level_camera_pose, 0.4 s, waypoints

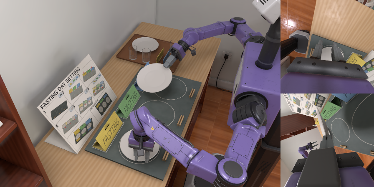R 142 889 1143, -63 52 -57, 38 85 36, 4. L 8 930 600, 1 99 -11, -97 3 24, 32. Base. Camera 1094, 0 69 72, 100 0 0
R536722536437552443538585536004 L502733400501599489403503524032 B500500500

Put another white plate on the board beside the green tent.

R536749511446551433531586540000
